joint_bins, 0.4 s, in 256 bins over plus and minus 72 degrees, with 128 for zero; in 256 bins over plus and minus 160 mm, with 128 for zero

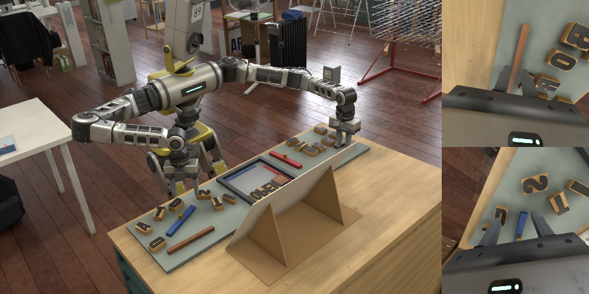R joints 111 60 -117 116 -85 78 -85, 392 -259 76, 1 0 -100, 67 74 0, 64. L joints 73 46 -66 62 74 -95 108, 548 379 49, 0 0 -100, -100 -10 0, 26. Torso joints 381. Base. Camera 1405 -774 904, -71 48 -51, 60 79 -10

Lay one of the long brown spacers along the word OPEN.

128 128 128 128 128 128 128 148 126 127 128 127 127 131 127 59 128 128 128 128
